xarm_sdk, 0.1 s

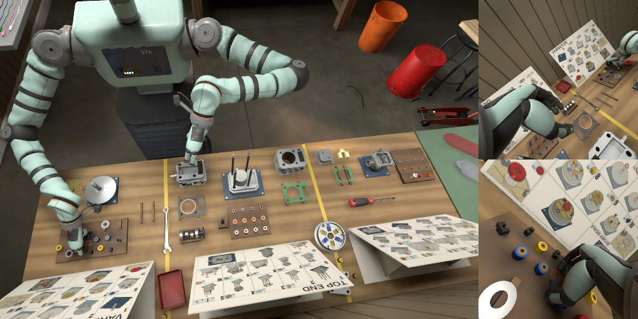R 580 -268 8, 0 0 -100, 99 -17 0, 10, tips 14 22 91, 15 53 92, 6 37 57. L 406 135 279, -5 -25 -97, -98 17 0, 30, tips 13 -18 105, 18 -61 105, 4 -60 105. Base. Camera 777 204 965, -43 10 -89, 14 99 5
right.set_servo_cartesian([579.9, -268.5, 8.2, 179.7, 0.1, 80.4])
right.set_gripper_position(105)
right.move_thumb(14.3, 22.1, 91.0)
right.move_index(14.7, 53.0, 91.9)
right.move_middle(5.5, 36.5, 57.3)
left.set_servo_cartesian([406.3, 134.8, 279.1, 179.9, -15.0, -100.0])
left.set_gripper_position(314)
left.move_thumb(13.3, -18.2, 104.8)
left.move_index(17.7, -60.8, 105.2)
left.move_middle(3.5, -60.4, 105.1)
base.move(0.0, 0.0, 0.0)

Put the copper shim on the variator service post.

right.set_servo_cartesian([580.2, -268.6, 7.6, 179.8, 0.1, 80.3])
right.set_gripper_position(0)
right.move_thumb(14.0, 24.1, 89.2)
right.move_index(15.8, 48.5, 90.4)
right.move_middle(5.5, 36.5, 55.1)
left.set_servo_cartesian([406.6, 134.7, 278.9, 179.9, -15.0, -100.0])
left.set_gripper_position(315)
left.move_thumb(13.1, -18.2, 104.9)
left.move_index(17.7, -60.4, 105.3)
left.move_middle(3.5, -61.1, 105.3)
